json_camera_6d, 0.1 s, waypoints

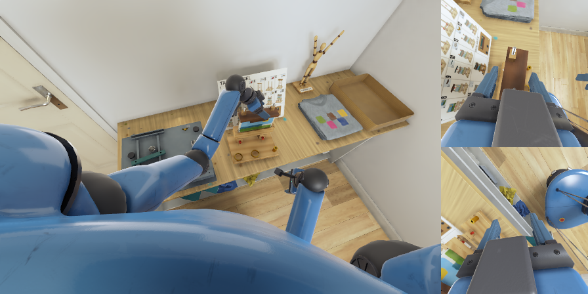R 309 160 716, 8 26 96, -22 95 -24, 66. L 201 -172 747, 66 25 71, 20 85 -48, 68. Base. Camera 1593, 0 -48 -88
{"right": {"position": [0.309, 0.160, 0.716], "rotation": [0.972, 0.197, -0.131, -0.223, 0.945, -0.238], "gripper": 0.066}, "left": {"position": [0.201, -0.172, 0.747], "rotation": [0.728, -0.457, -0.511, 0.200, 0.854, -0.480], "gripper": 0.068}, "base": [0.000, 0.000, 0.000]}

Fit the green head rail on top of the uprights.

{"right": {"position": [0.309, 0.160, 0.716], "rotation": [0.972, 0.200, -0.127, -0.226, 0.944, -0.240], "gripper": 0.066}, "left": {"position": [0.183, -0.201, 0.727], "rotation": [0.728, -0.452, -0.515, 0.199, 0.859, -0.472], "gripper": 0.068}, "base": [0.000, 0.000, 0.000]}
